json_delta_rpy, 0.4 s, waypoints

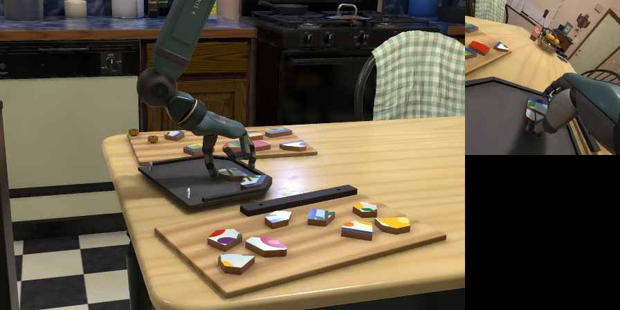R 423 119 787, 18 19 -97, 98 7 19, 43, tips 15 7 125, 15 86 125, 6 44 74. Base. Camera 409 -1138 1198, 1 96 -29, 100 0 2

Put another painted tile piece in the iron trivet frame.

{"arm": {"position": {"x": 29.9, "y": -1.3, "z": -0.5}, "rotation": {"roll": -0.1, "pitch": -0.1, "yaw": -0.9}, "thumb": {"thumb_x": -0.1, "thumb_y": 0.1, "thumb_z": 0.0}, "index": {"index_x": -0.4, "index_y": 0.0, "index_z": 0.0}, "middle": {"middle_x": 0.0, "middle_y": -0.4, "middle_z": -0.5}}}
